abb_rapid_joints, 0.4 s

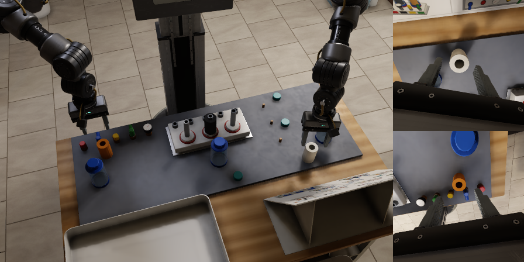R joints 109 46 -124 108 -67 6 -36, 495 -353 189, 0 0 -100, 11 -99 0, 62. L joints 96 34 -126 75 -52 9 -59, 629 353 110, 13 -3 -99, -24 -97 0, 62. Torso joints 850. Base. Camera 1305 -131 1200, -59 8 -81, 16 99 -3
T_ROB_R: MoveAbsJ [108.9,45.6,-123.8,108.0,-67.0,6.4,-36.3], vmax, fine, tool0;
T_ROB_R: g_MoveTo 61.6;
T_ROB_L: MoveAbsJ [96.0,33.8,-126.3,75.2,-52.0,8.9,-59.4], vmax, fine, tool0;
T_ROB_L: g_MoveTo 62.1;
Set_torso [850.0];
Set_base [0.0,0.0,0.0];

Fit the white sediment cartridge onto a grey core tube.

T_ROB_R: MoveAbsJ [108.9,45.4,-123.8,108.0,-67.0,6.3,-36.1], vmax, fine, tool0;
T_ROB_L: MoveAbsJ [94.2,33.2,-126.3,74.0,-50.9,8.4,-59.6], vmax, fine, tool0;
